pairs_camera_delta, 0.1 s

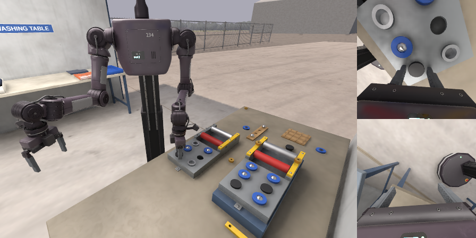R -513 158 662, 1 88 48, 24 -47 85, 110. L 3 179 862, 0 88 48, 16 47 -87, 53. Base. Camera 619, 0 -88 -48

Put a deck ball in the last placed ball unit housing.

R: position x=+0 y=+0 z=+0 | L: position x=+1 y=-13 z=-6 rotation rx=+0.0 ry=-0.2 rz=-0.1 | base forward=+0 left=+0 turn_left=+0.0
